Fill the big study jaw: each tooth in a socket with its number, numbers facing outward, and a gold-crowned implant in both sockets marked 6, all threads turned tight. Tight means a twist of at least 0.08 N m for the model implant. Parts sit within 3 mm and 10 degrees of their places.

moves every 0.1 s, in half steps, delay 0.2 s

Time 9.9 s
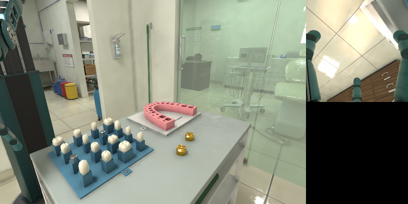C519 R388559332500600500589500454148t500416653i573542653m427542653e378486383

hold
R509498500500494496500
R522496499500486491500
R539492502501474484500
R554488503500462479500
R566484513500450475500
R573482522500436470500
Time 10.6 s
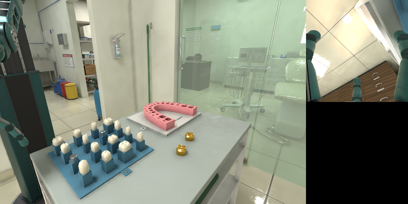C519 R397557332511599501595490471148t500416653i573542653m427542653e379489386

R572478534500424470500
R566476547497416472500
R556476559494412476500
R540476567492410481500
R525478568489408488500
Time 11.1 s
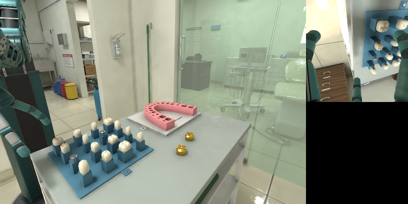C519 R415551343530594516585467540148t500416653i573542653m427542653e380500398

R512480569485406492500
R499478566481408499500
R489476565478410501500
R483476557475416504500
R478476548474424507500
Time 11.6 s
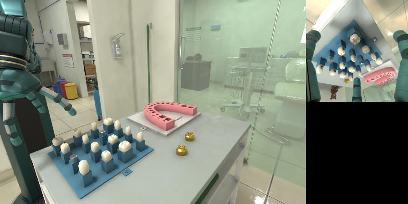C519 R418545362516596522521475594148t500416653i573542653m427542653e375511414

R479476536475436509500
R481476528477448508500
R485480519480462506500
R488486511487472505500
R492490506492484502500
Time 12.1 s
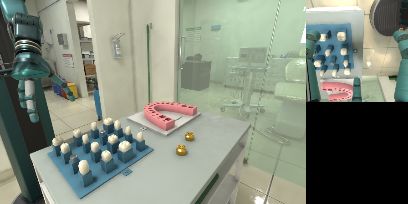C519 R412538371501600503467497595148t500416653i573542653m427542653e369517426

R497496504498494501500
R500500500
hold
hold
B500500504
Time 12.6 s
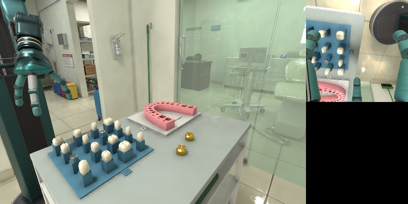C519 R411537372500600500460500592148t500416653i573542653m427542653e368518428

B500500516
B500500532
R501500502 B500500547
R504500503 B500500558
B500500566
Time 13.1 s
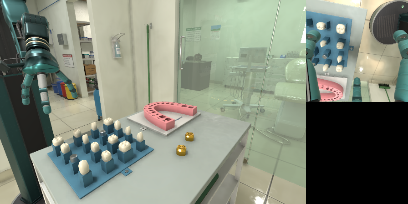C519 R419537380500600500451500587148t500416653i573542653m427542653e370518431

B500500569
B500500570
B500500567
B500500561
B500500550
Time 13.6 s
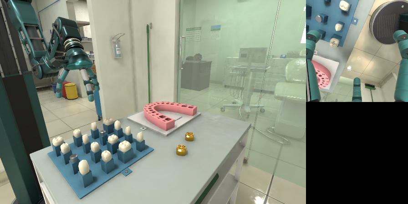C519 R436537405500600500430500572148t500416653i573542653m427542653e376518441

B500500536
B500500520
R498500498 B502500507
R498500496 B511500500
B525500499
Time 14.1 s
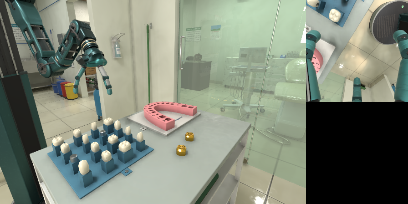C519 R441537415500600500424500565148t500416653i573542653m427542653e377518446

B539500499
B550500500
B556500500
B559500500
B558500500
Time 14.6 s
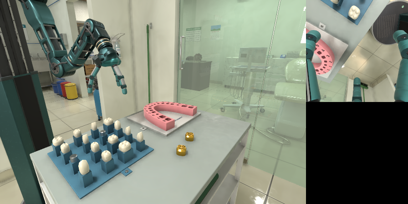C519 R466538414500600500424500565148t500416653i573542653m427542653e399518446

B552500500
B542500500
B530500500
B516500500
B504500496
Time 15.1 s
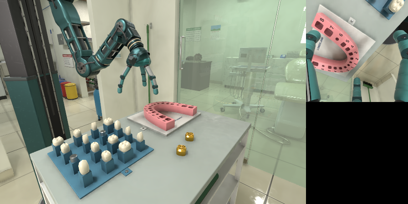C519 R489538414499600500424499565148t500416653i573542653m427542653e424518445

B499500487
B499500474
B500500460
R506502498 B500500449
B500500440
